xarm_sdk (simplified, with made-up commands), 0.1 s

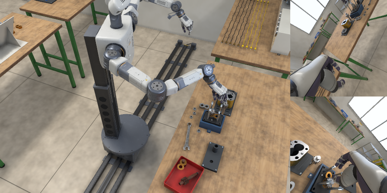R 716 -236 210, 2 -10 -99, 95 -30 5, 26, tips 15 27 124, 24 67 126, 6 68 126, -10 41 63, -21 39 58. L 477 464 219, 15 15 -98, -78 62 -2, 19, tips 15 -23 124, 15 -71 125, 7 -44 74, -10 -41 66, -21 -40 59. Base. Camera 497 -1351 1372, -14 67 -73, 98 18 -3
right.set_servo_cartesian([715.8, -235.9, 209.8, 177.2, 5.2, 72.3])
right.set_gripper_position(230)
right.move_thumb(15.1, 26.6, 124.5)
right.move_index(24.1, 67.5, 125.8)
right.move_middle(6.5, 67.7, 126.0)
right.move_ring(-10.2, 40.8, 63.2)
right.move_little(-21.4, 38.8, 57.6)
left.set_servo_cartesian([477.2, 464.0, 218.8, -178.6, 11.9, -128.1])
left.set_gripper_position(169)
left.move_thumb(14.7, -23.2, 124.2)
left.move_index(15.0, -70.7, 125.4)
left.move_middle(6.6, -43.8, 74.2)
left.move_ring(-9.6, -40.5, 65.7)
left.move_little(-21.0, -39.5, 59.2)
base.move(0.0, 0.0, 0.0)

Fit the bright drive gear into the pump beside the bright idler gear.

right.set_servo_cartesian([757.6, -195.7, 208.2, 177.8, 6.0, 66.9])
right.set_gripper_position(235)
right.move_thumb(15.3, 26.3, 124.5)
right.move_index(24.0, 67.7, 125.8)
right.move_middle(6.5, 67.6, 125.0)
right.move_ring(-10.2, 40.8, 65.1)
right.move_little(-21.4, 38.8, 59.3)
left.set_servo_cartesian([478.2, 464.9, 217.6, -178.6, 11.8, -128.1])
left.move_thumb(14.9, -23.7, 124.2)
left.move_index(15.0, -70.5, 125.4)
left.move_middle(6.6, -43.9, 74.4)
left.move_little(-21.7, -39.5, 59.1)
